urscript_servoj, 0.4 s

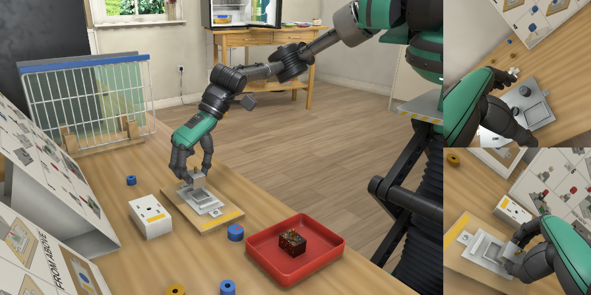R joints 29 53 -29 102 38 -64 32, 546 -307 71, -1 0 -100, 100 -3 -1, 25, tips 15 25 124, 24 65 126, 6 65 125, -10 41 57, -21 41 51. L joints 22 26 0 131 25 -105 18, 456 247 210, 0 0 -100, -100 0 0, 96, tips 15 12 123, 21 -106 124, 4 -106 125, -13 -107 122, -28 -104 102. Torso joints 254. Base. Camera 849 259 420, -51 -76 -41, -83 56 -2
servoj([0.5101, 0.9264, -0.5036, 1.7809, 0.6712, -1.1115, 0.5597]) # right
rq_move(188) # right
set_thumb([0.015, 0.025, 0.124]) # right
set_index([0.024, 0.065, 0.126]) # right
set_middle([0.006, 0.065, 0.125]) # right
set_ring([-0.010, 0.041, 0.057]) # right
set_little([-0.021, 0.041, 0.051]) # right
servoj([0.3775, 0.4532, -0.0064, 2.2921, 0.4351, -1.8411, 0.3102]) # left
rq_move(0) # left
set_thumb([0.015, 0.012, 0.123]) # left
set_index([0.021, -0.106, 0.124]) # left
set_middle([0.004, -0.106, 0.125]) # left
set_ring([-0.013, -0.107, 0.122]) # left
set_little([-0.028, -0.104, 0.102]) # left
set_torso([0.254])
set_base([0.000, 0.000, 0.0000])

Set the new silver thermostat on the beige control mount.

servoj([0.5104, 0.8908, -0.5255, 1.7776, 0.6394, -1.1039, 0.5688]) # right
rq_move(228) # right
set_thumb([0.017, 0.041, 0.120]) # right
set_index([0.023, 0.057, 0.123]) # right
set_middle([0.005, 0.057, 0.122]) # right
set_ring([-0.010, 0.042, 0.056]) # right
set_little([-0.021, 0.042, 0.051]) # right
servoj([0.3769, 0.4531, -0.0051, 2.2921, 0.4360, -1.8406, 0.3097]) # left
